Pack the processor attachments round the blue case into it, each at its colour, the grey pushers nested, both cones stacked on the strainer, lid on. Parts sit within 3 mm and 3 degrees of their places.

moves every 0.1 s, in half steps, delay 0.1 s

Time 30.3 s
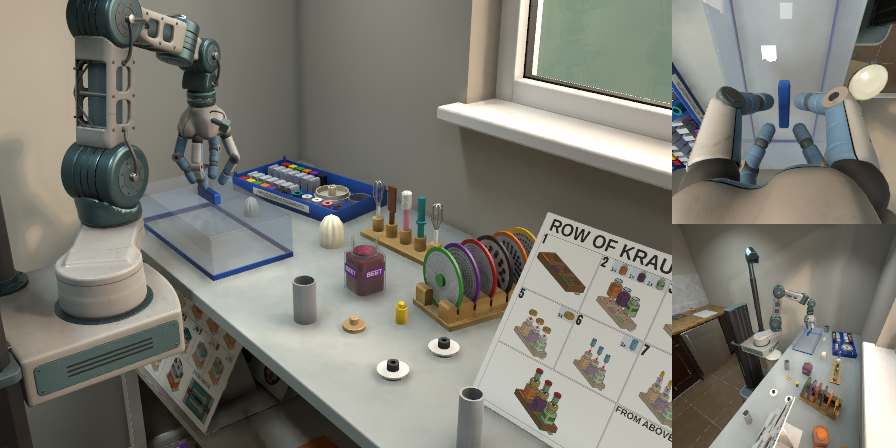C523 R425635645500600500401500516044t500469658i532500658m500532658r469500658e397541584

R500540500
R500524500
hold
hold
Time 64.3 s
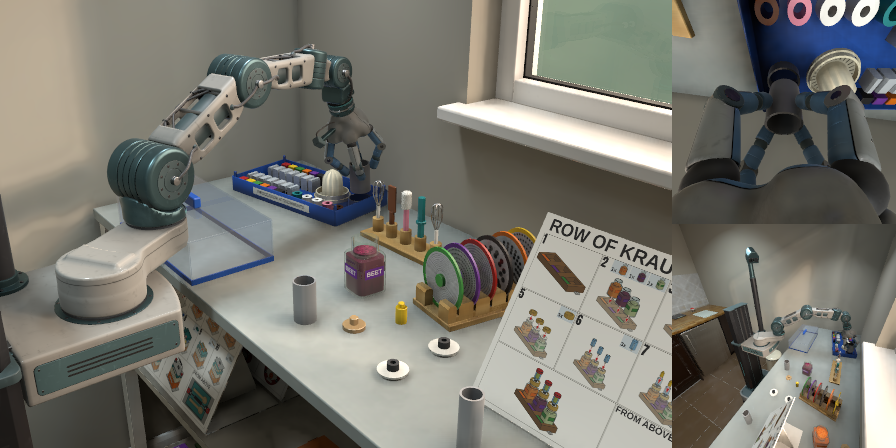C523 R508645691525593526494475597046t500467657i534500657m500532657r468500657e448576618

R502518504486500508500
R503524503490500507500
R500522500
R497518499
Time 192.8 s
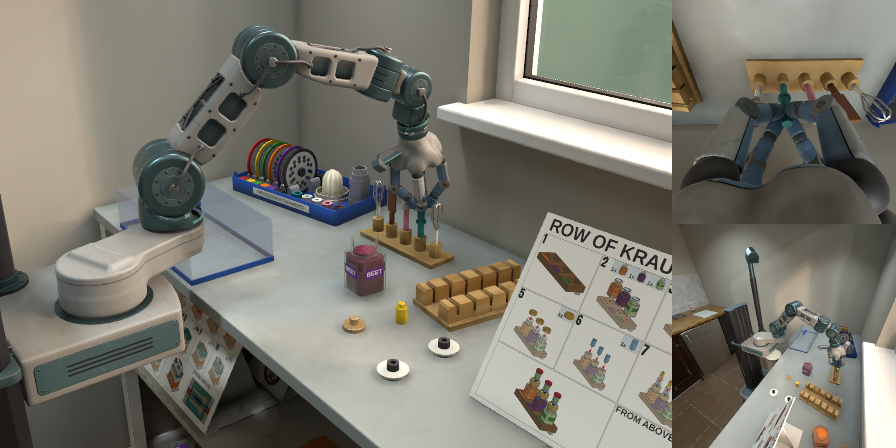C523 R538640620516597520510478597009t500489657i516500657m500516657r488500656e463558581

R502448499
R491438500501500502500
R472432495
R447434500498498501500
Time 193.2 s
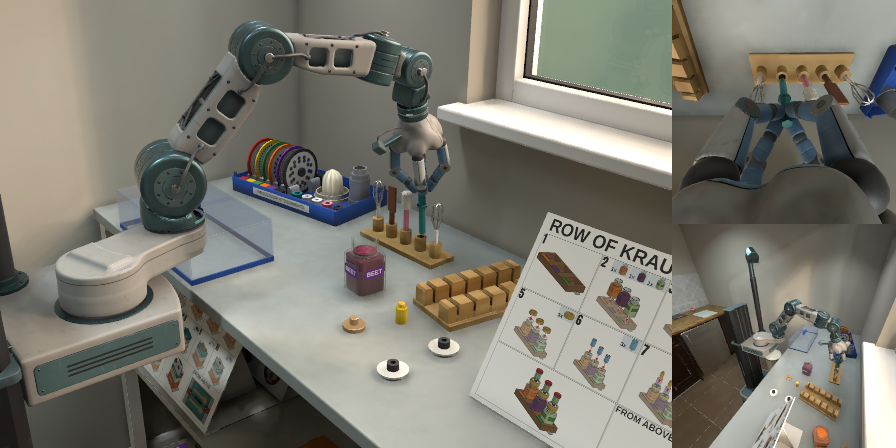C523 R537629620516597520510478597008t500489657i516500657m500516657r488500656e462555579

R420442513e428468507
R408460534498496501500
R407476556
R416488571499496503500
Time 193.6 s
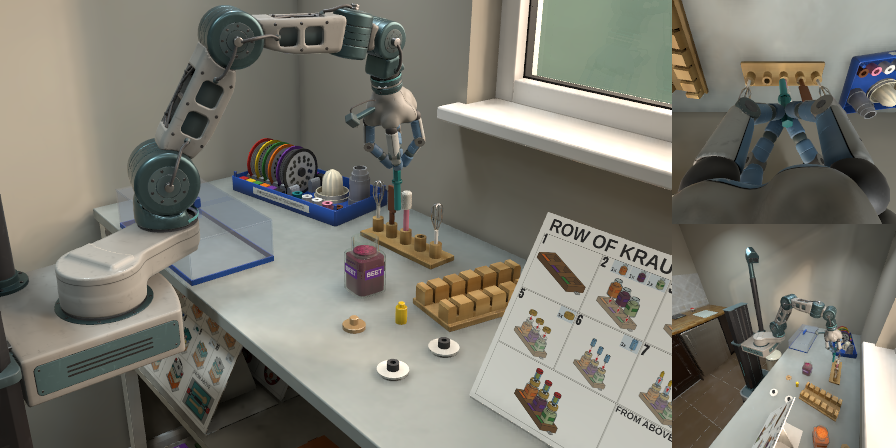C523 R522617623516597520509478597008t500489657i516500657m500516657r488500656e448548580

R423496582501496502500
R427504586500496500500r525501483
R431506589500494500500
R434506592
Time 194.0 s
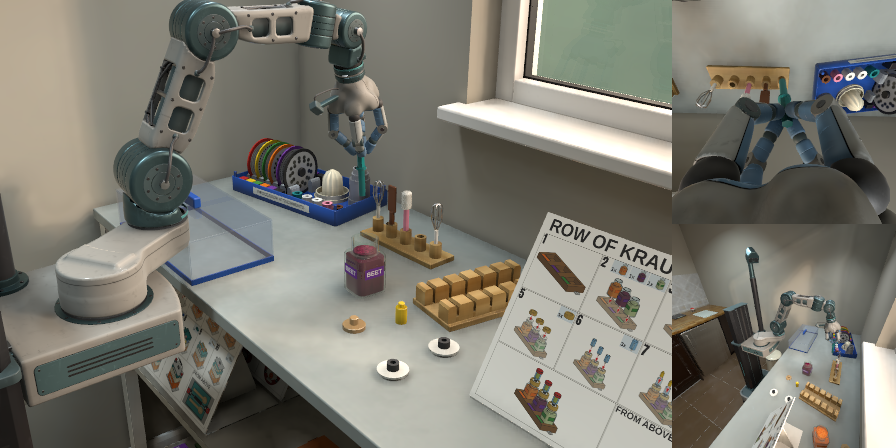C523 R505616640515597520506478597008t500489657i516500657m500516657r488500656e437547585

R438508595502496499500
R438510595502494499500
R438508595502492499500
R440508596t500519488i472501482r524501484
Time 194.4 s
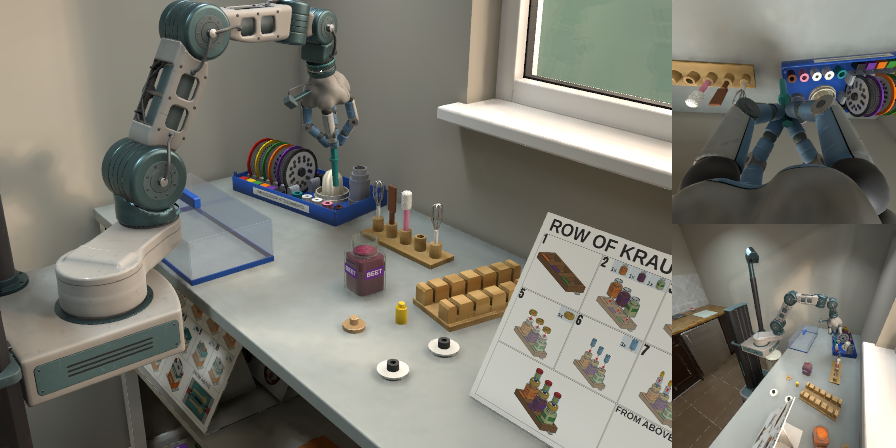C523 R491618660514597521502478598008t500489657i516500657m500516657r488500656e432549594

R440510596500494500500
R441512593500494500500
R445510591502496499500
R454508576502496499500
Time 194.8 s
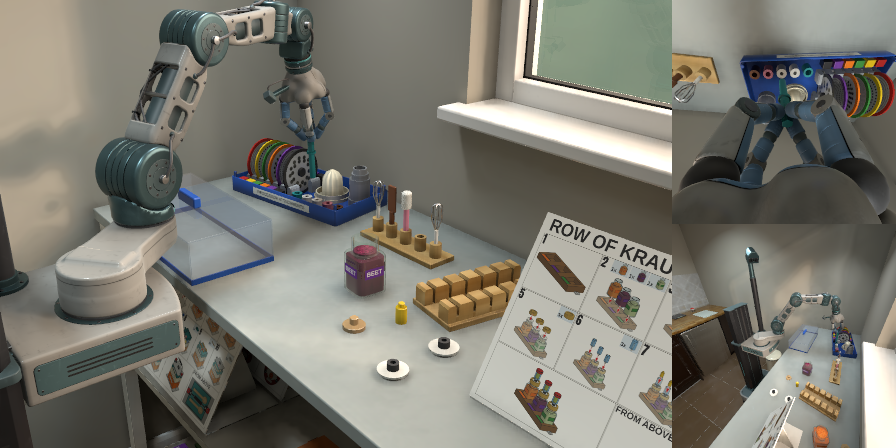C523 R478620680513597522498479598008t500489656i516500657m500516657r488500656e430554606

R466506555
R481504531
R490502516
R496500506i472501482m500469480r524501484
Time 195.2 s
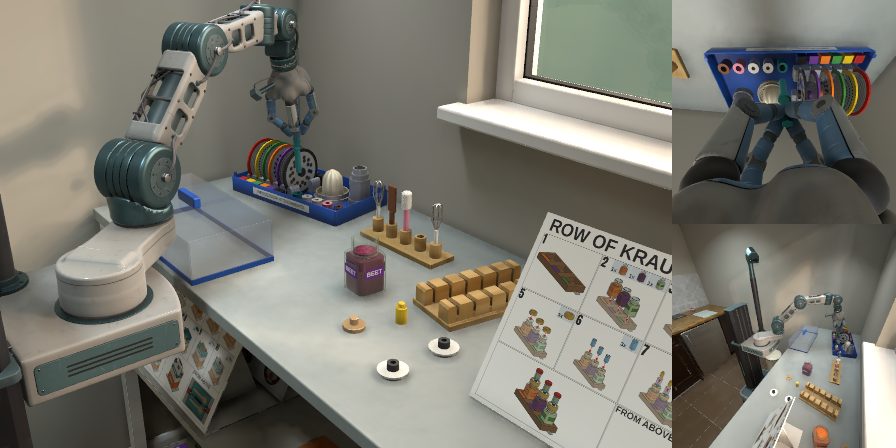C523 R471622693513597522497478598008t500489656i516500657m500516657r488500656e429561615

R499500503i472501482r524501484
Ri472501482r524501484
Ri472501482r524501484
Ri472501482r523501484
Ri472501482r523501485
Ri472501482r523501485
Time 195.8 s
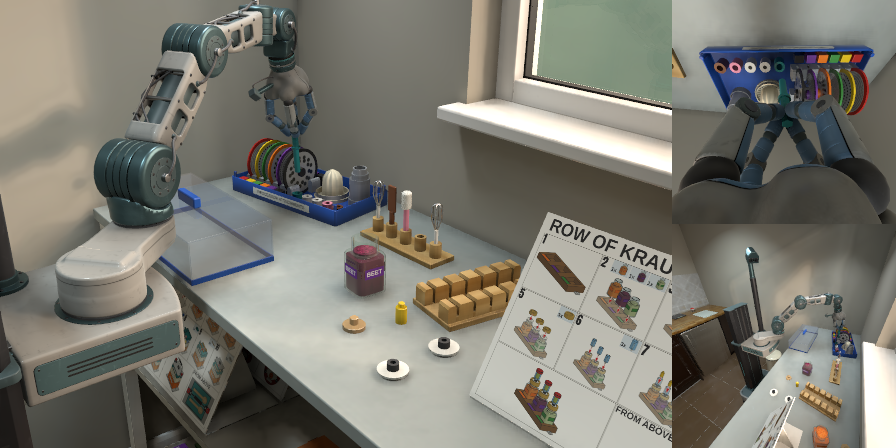C523 R470622694513597522497478597008t500489656i516500657m500516657r488500656e429561615

Ri472501482r523501485
Ri472501482r523502485
R502508499499498503500i472502482r523502485
R504526498494500505500i472502482r523502485
R505540497493500508500i472502482r523502485
R504548500i472502482r523502485
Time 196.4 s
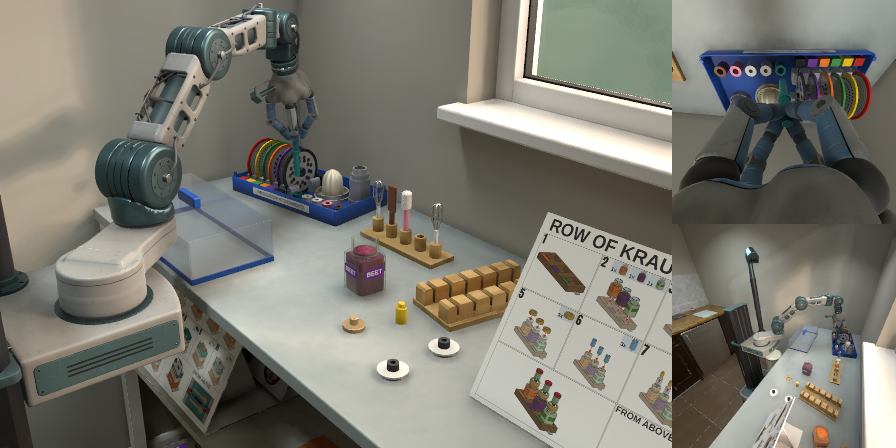C523 R470625694510598520497481598008t500489656i516500657m500516657r488500656e430563616

R504544498499500503500i472502482r523502485e502512508
R499534498i472502482r523502485
R498526501i472502482r523502485
R502522499i472502482r523502486
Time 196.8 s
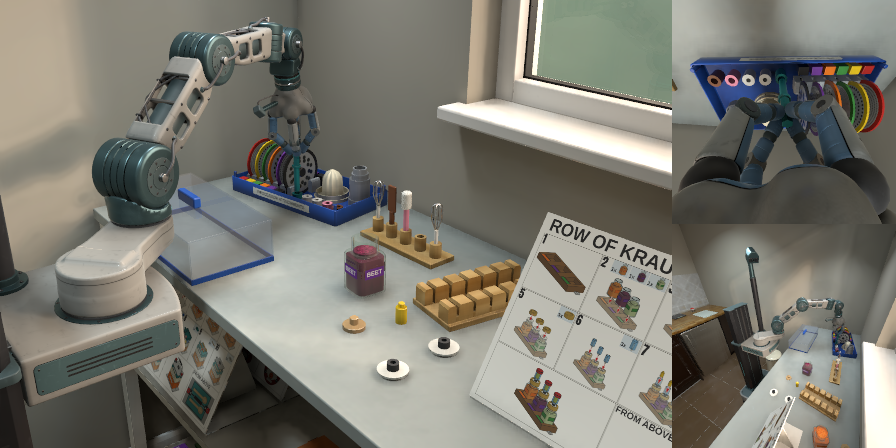C523 R471634694508598519497482598008t500489656i516500657m500516657r488500656e431565618

R502514499i472502482r522502486
Ri472502482r522502486
Ri472502483r523502486
Ri472502483r523502486
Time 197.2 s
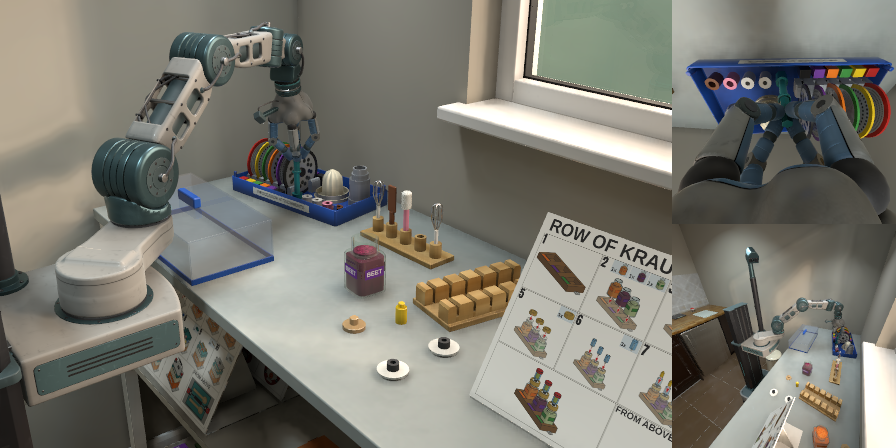C523 R471636693508598519497482598008t500489656i516500657m500516657r488500656e431566618

Ri472502482r522502486
R500506500i472502482m499469479r522502486
R500518500i472502482m499469479r522502486
R500526500i472502482m499469479r522502486
R500526500i472502482m499469479r522502486
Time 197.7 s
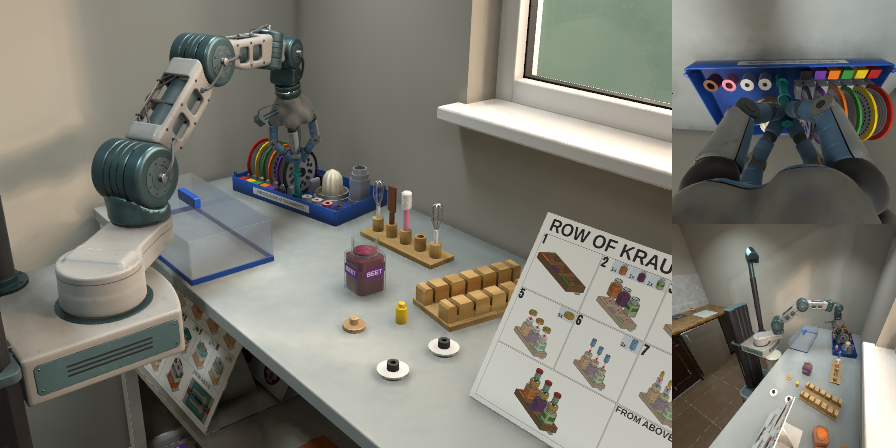C523 R471639694508598519497482598008t500489656i516500657m500516657r488500656e431566618

R500520500i472502482m499469479r522502486
Ri472502482m499469479r522502486
R500502500i472502482m499469479r522502486
Ri472502482m499469479r522502486
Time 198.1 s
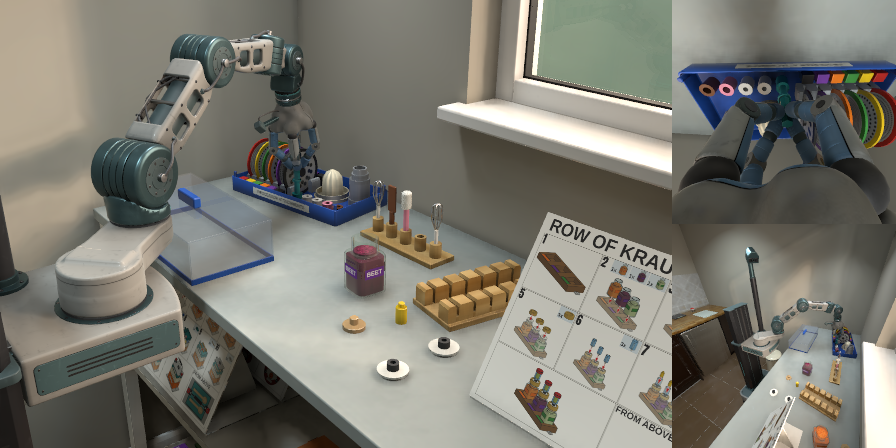C523 R471642693508598519497481598008t500489656i516500657m500516657r488500656e431567619

Ri472502482m499469479r522502486
Rt500510494i485501492m500483491r512501494
Rt500499500i501500500m500500501r501500500
Rt500498500i502500500m500502500r498500500
Rt500496500i504500500m500504500r496500500
Rt500492500i506500500m500506499r492500500
Rt500491500i507500500m500507499r491500500
Rt500494501i503500500m500503500r494500500
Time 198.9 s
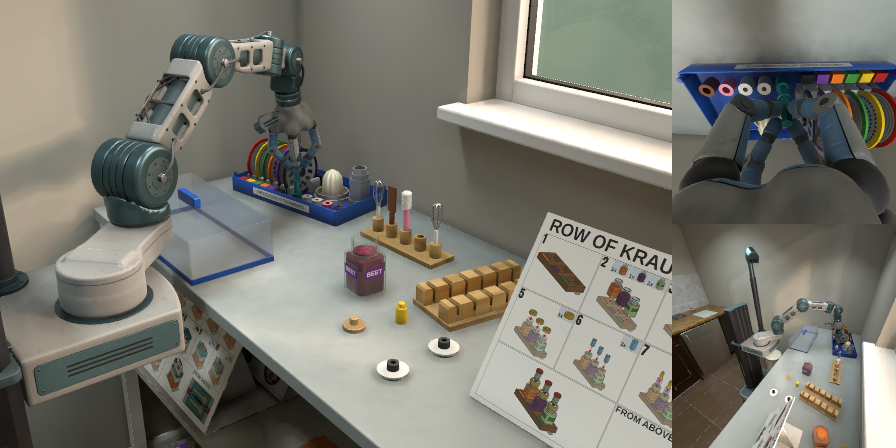C523 R471642694508598519497482598020t500482657i521500657m500521657r483500657e431567619

Ri499500500m500500501
Ri498500500m500498500
hold
Rm500499500
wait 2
R502490499t500497500i503500500m500503500r496500501
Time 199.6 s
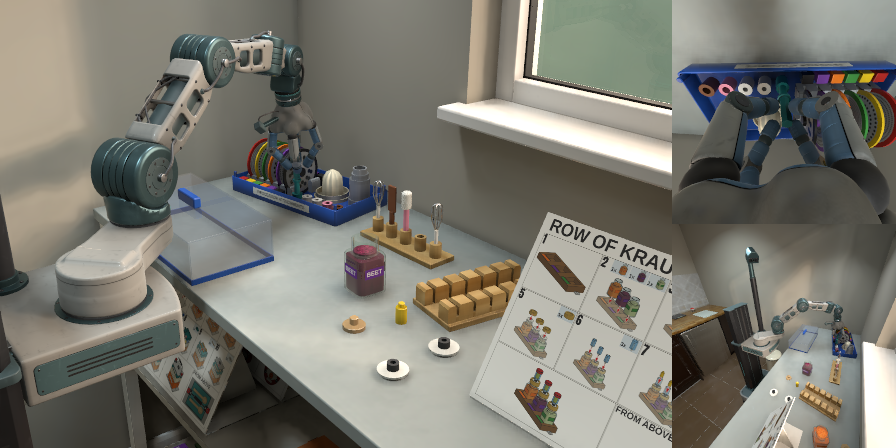C523 R471642694508598519497481598025t500478658i522500657m500522657r478500657e431567619

R502480499
R500466500i503500500m500503500
R501456497
R512442488500502500500
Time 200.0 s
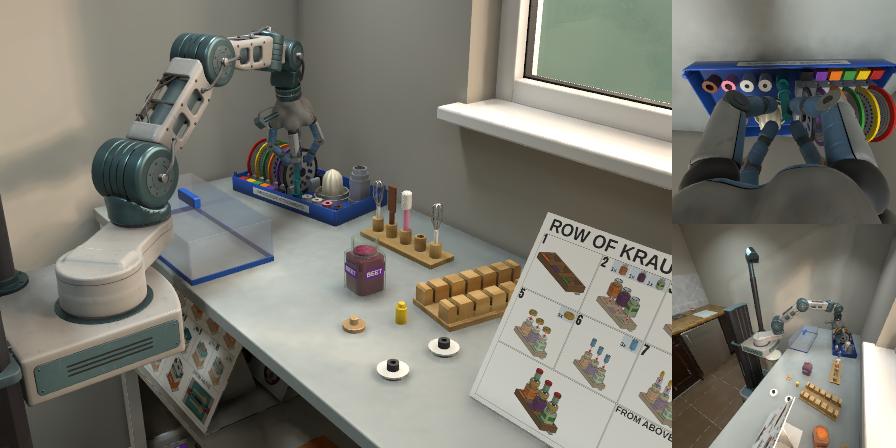C523 R471638694508598519497481598030t500475658i524500657m500524658r475500658e431566618

R527434472500504500500
R548442452503506501500
R565456435503506501500
R576474426503506501500
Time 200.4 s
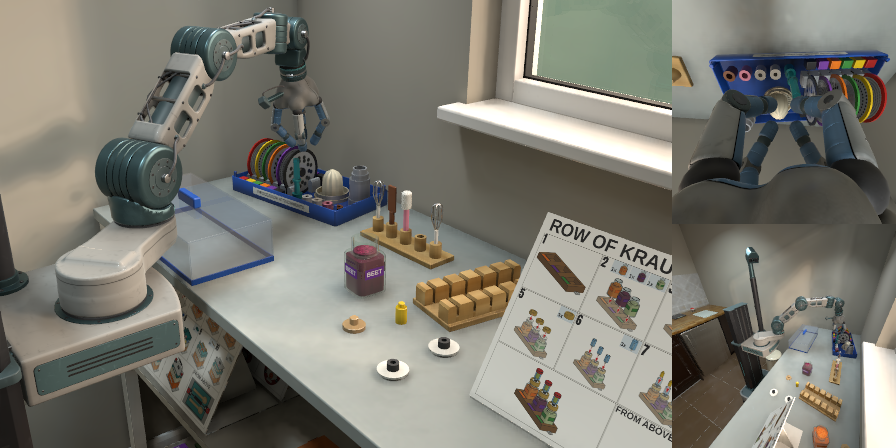C523 R476626688509598519499480598031t500475658i525500657m500525658r475500658e433561613

R578488425503506501500
R575498424501506502500
R576504421500506500500
R577508423502508499500e530494464
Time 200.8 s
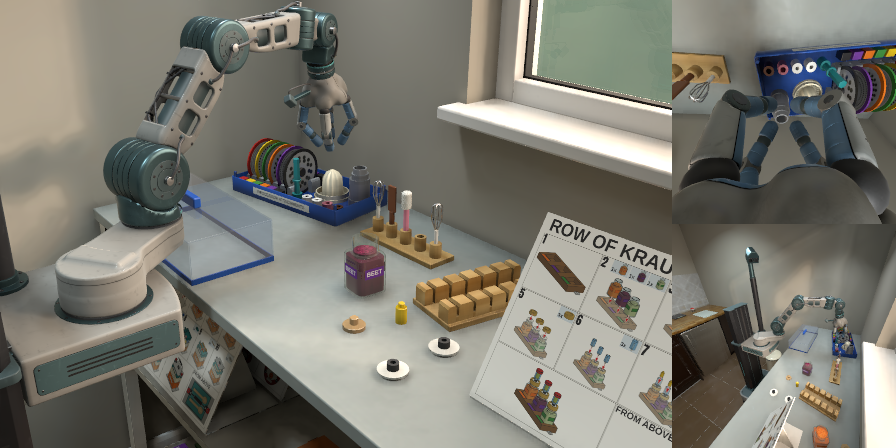C523 R493622672509597521504479598031t500475658i525500657m500525658r475500658e441556603

R575512424503508501500e532500465
R571516425503506501500
R569518431502506499500
R553516447502504499500
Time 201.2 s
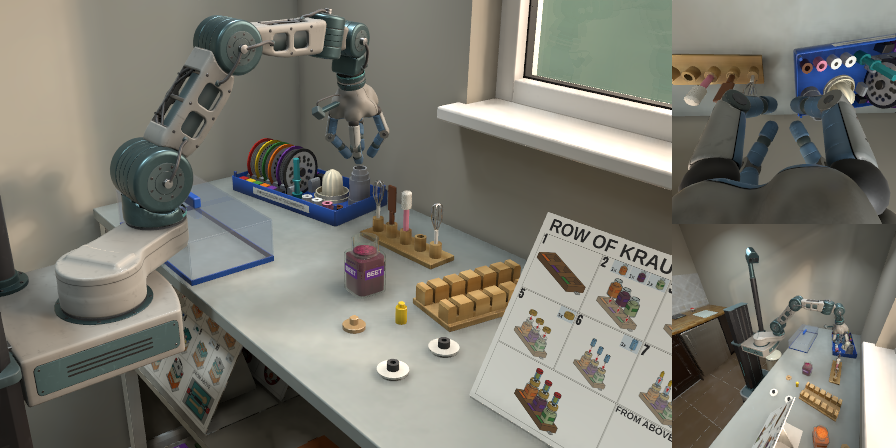C523 R509625656510597522509477597031t500475658i525500657m500525658r475500658e447555595

R535512466502502499500
R518506483
R507502492
hold
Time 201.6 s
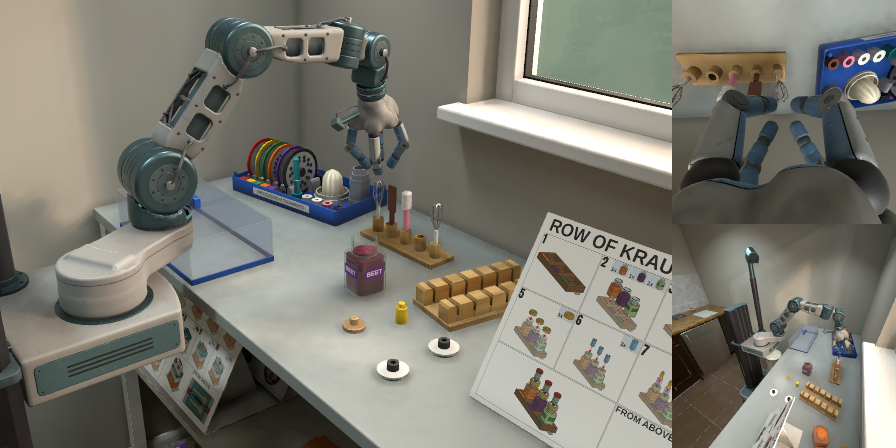C523 R517627647511597523511476596031t500475658i525500657m500525658r475500658e452556591

hold
hold
R498510501t500495500i505500500m500505500r495500500
R498518501
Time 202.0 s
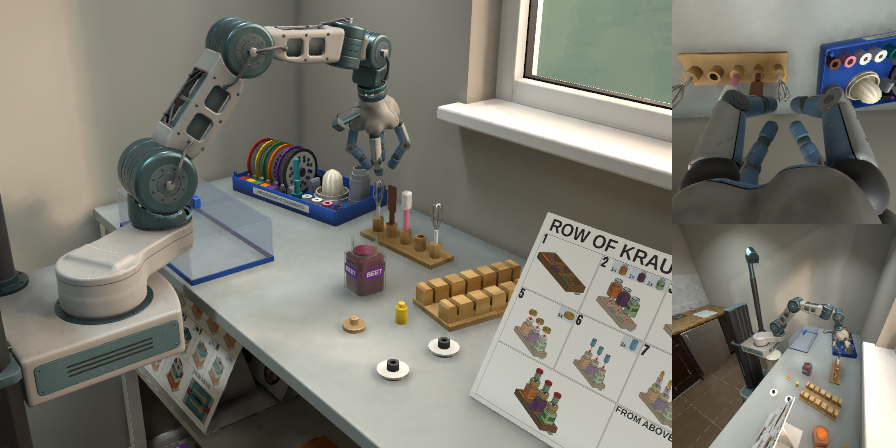C523 R517628647511597523511476596032t500475658i525500657m500525658r475500658e452556591

R500522500i505500500m500505500
R500522500
R500532500
R498540501
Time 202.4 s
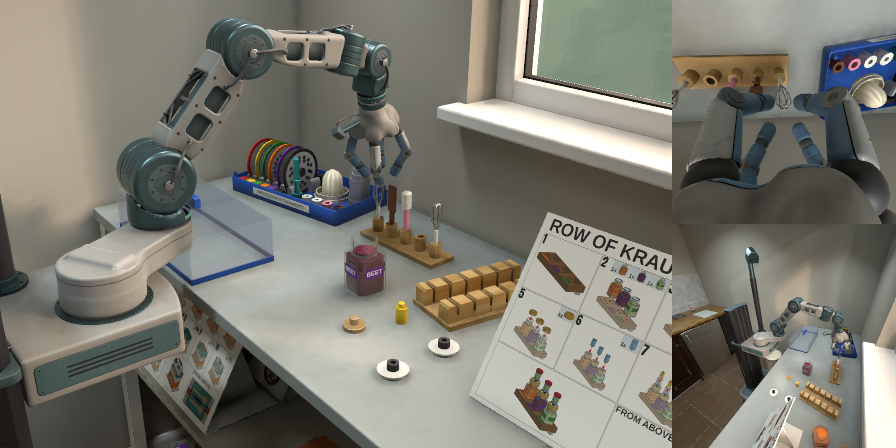C523 R517633647511597523511476596041t500470658i530500657m500530658r470500658e452556592

R498542501
R500538500
R500522500
R500508500
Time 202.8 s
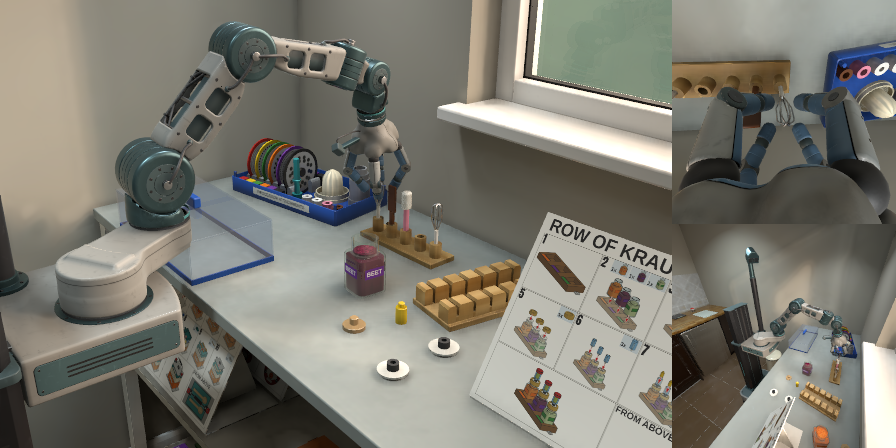C523 R517641647511597523511476596042t500470658i531500657m500531658r470500658e453558593

hold
hold
Rt500505500i495500500m500494500r506500500
hold
Rt500506500i495500500r506500500
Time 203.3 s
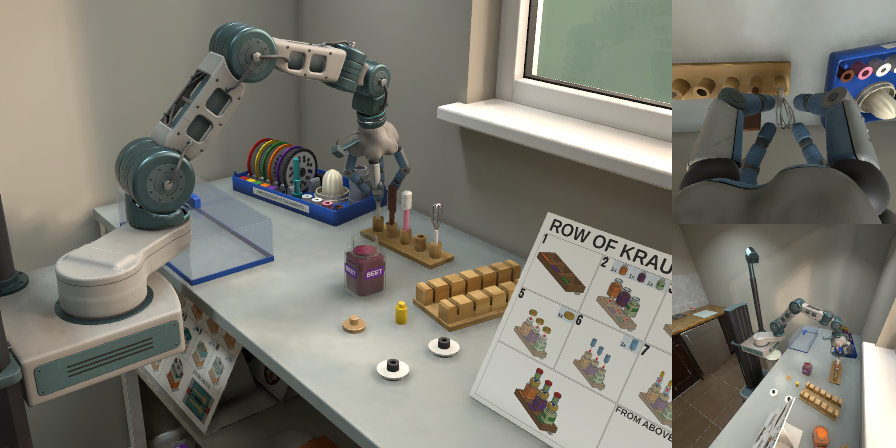C523 R517641647511597523511476596038t500472658i529500657m500528658r472500658e453558593

Rt500506500i495500500m500494500r506500500
Rt500506500i495500500m500494500r506500500
Rt500506500i495500500m500494500r506500500
Rt500506500i495500500m500494500r506500500
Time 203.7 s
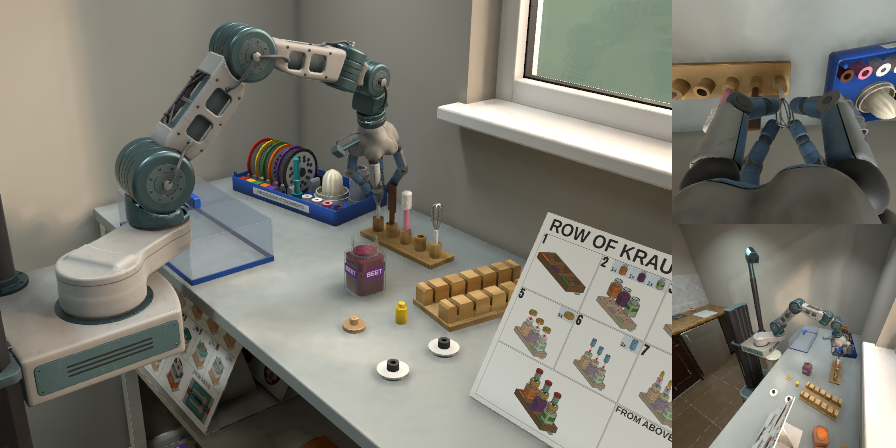C523 R517641647511597523511476596024t500479658i523500658m500522658r479500658e453558593

Rt500500499i499500500m500499500r506500500
Rt500504498i495500498m500494497r505500497
Rt500507496i489500495m500488494r510500494
Rt500510495i485500492m500485492r513500492
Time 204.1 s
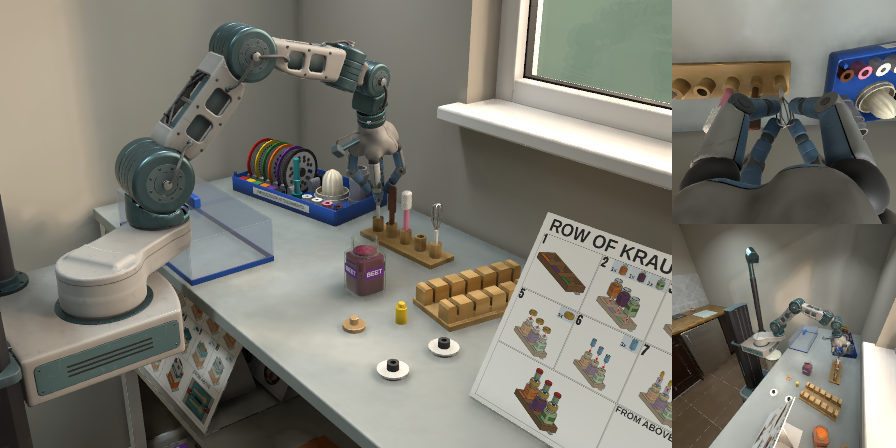C523 R517641647511597523511476596021t500481658i522500658m500520658r482500658e453558593

Rt500507497i488500494m500488494r510500495
R500492500
R500480500
R500464500
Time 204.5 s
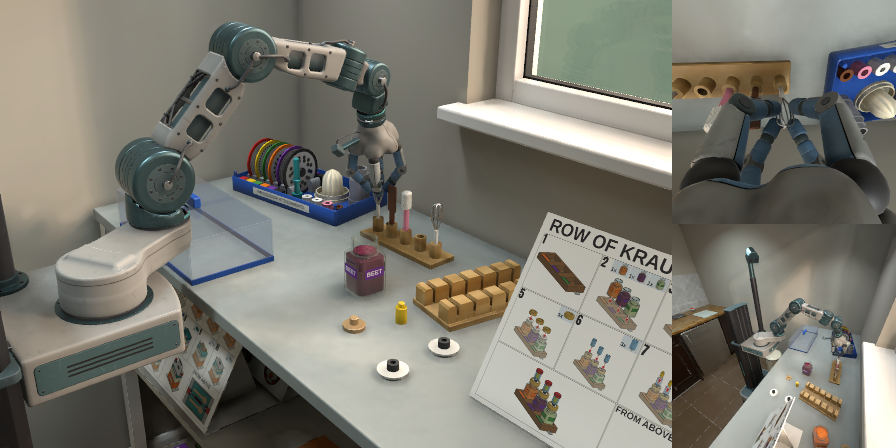C523 R517640647511597523511476596019t500482657i522500657m500519657r482500657e453558593

R500450500
R495440504
R485436516501498502500t500507497i487500494r511500495
R468442532501494502500i486500493m501488494r511500494
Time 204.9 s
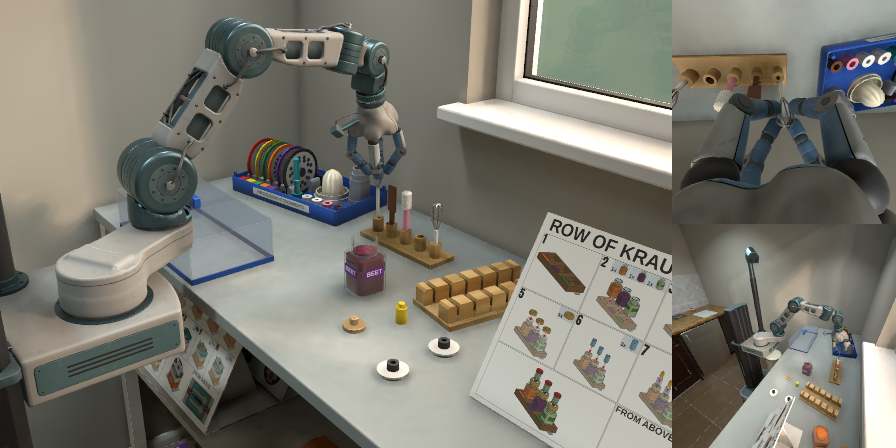C523 R516629648511597523511476596019t500482657i522500657m500519657r482500657e452556592

R454452549500494500500t500508496i485500492m501486493r513500493
R441468562500494500500t500509496i484500492m501485493r514500493
R434484568500492500500m501485493
R432496568500492500500m501485493
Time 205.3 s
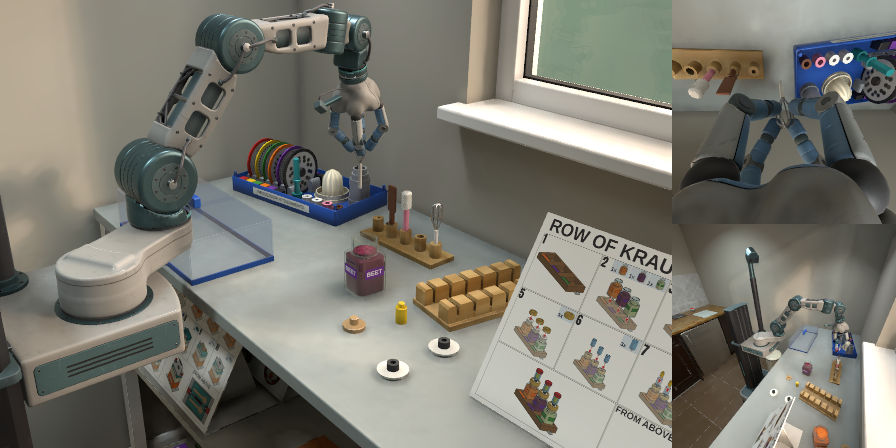C523 R506620659510597524506476597018t500482657i521500657m500519657r482500657e448555594

R431504569500494500500
R429510570500494500500
R430514567500492500500e466514540
R433514564500492500500m501485493
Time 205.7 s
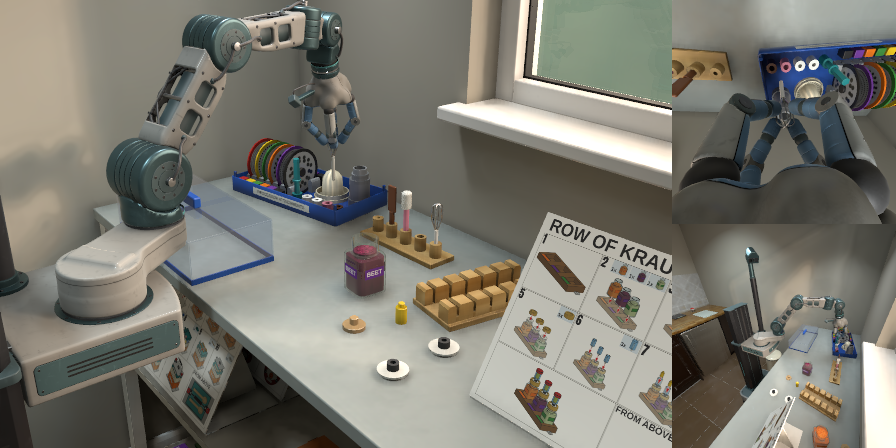C523 R491621674509597524501476597018t500482657i521500657m500519657r482500657e441556602

R435514560502494499500m501485493
R448512550502496499500m501485493
R465508534500496500500m502485493
R479504521m502485492
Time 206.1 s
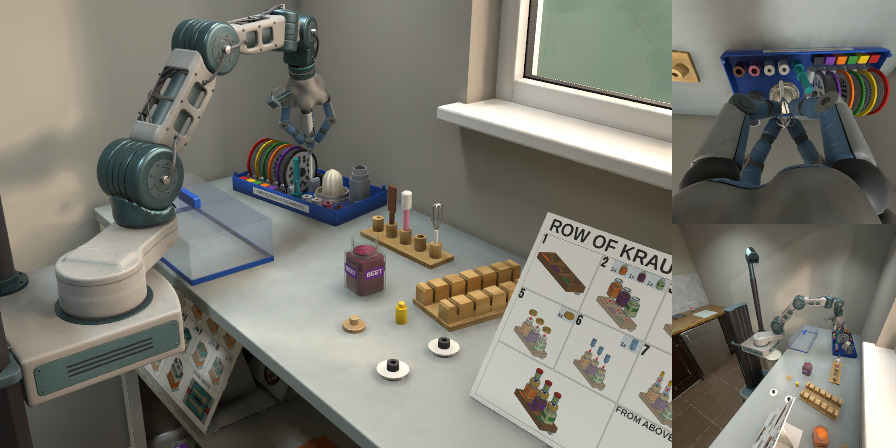C523 R478624686508597524497476597018t500482657i521500657m500519657r482500657e435558609

R489502509m502485492
R495500504m502485492
Rm502485493
Rm502486493
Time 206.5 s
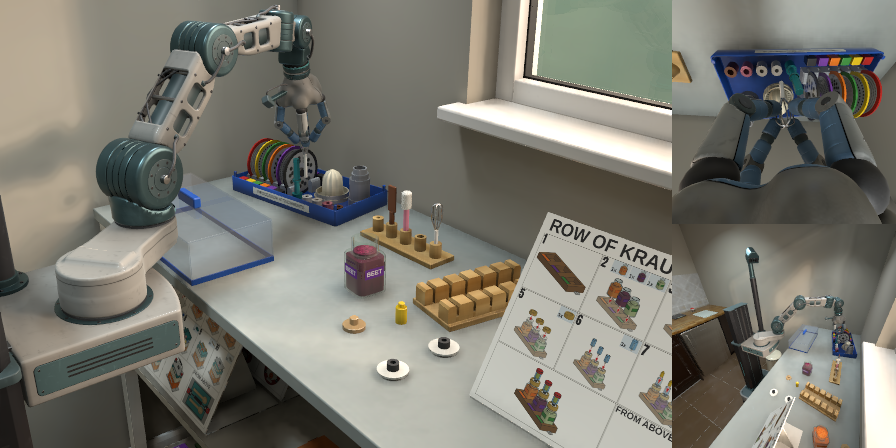C523 R476625688508597524497476597018t500482657i521500657m500519657r482500657e434560611

Rm502486493
Rm502486493
Rm502486493
Rm502486493
Rm502486493
Rm502486493
R500508500498500501500m502486493
R501524502494500501500m502486493
R503536501491500500500i483500492m502486493
